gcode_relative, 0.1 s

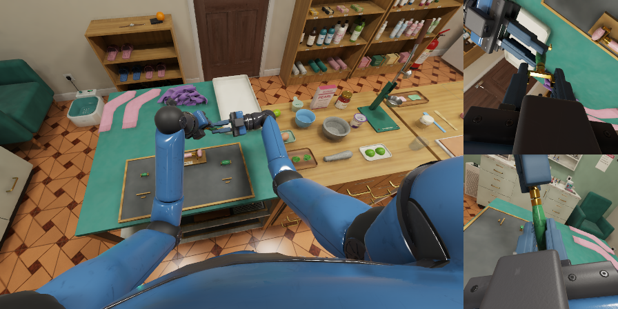R 611 -53 265, -2 100 0, 83 2 55, 17. L 577 -18 316, 52 -38 -77, -8 87 -48, 35. Base. Camera 100 -15 839, 54 -12 -83, -21 -98 0

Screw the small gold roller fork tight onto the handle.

T1 G91 G1 X0.0 Y0.0 Z0.0 A0.0 B0.0 C0.0 S0.0
T2 G91 G1 X0.0 Y0.0 Z0.0 A1.4 B-1.0 C-2.1 S45.5
